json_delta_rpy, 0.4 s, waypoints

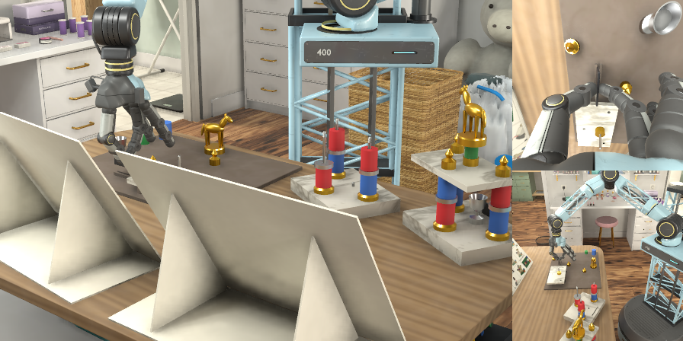R 615 -479 69, 0 0 -100, -84 54 0, 0, tips 0 -12 175, 30 109 169, 0 10 178, -30 110 169. Camera 2351 1 659, -94 -10 -34, -10 99 -2

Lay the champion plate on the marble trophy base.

{"arm": {"position": {"x": -1.0, "y": 0.2, "z": 15.0}, "rotation": {"roll": 0.1, "pitch": 0.1, "yaw": 0.0}, "thumb": {"thumb_x": 0.0, "thumb_y": 12.9, "thumb_z": -5.9}, "index": {"index_x": 0.0, "index_y": -11.4, "index_z": 6.8}, "middle": {"middle_x": 0.0, "middle_y": -21.9, "middle_z": -11.1}, "ring": {"ring_x": 0.0, "ring_y": -4.4, "ring_z": 2.6}}}
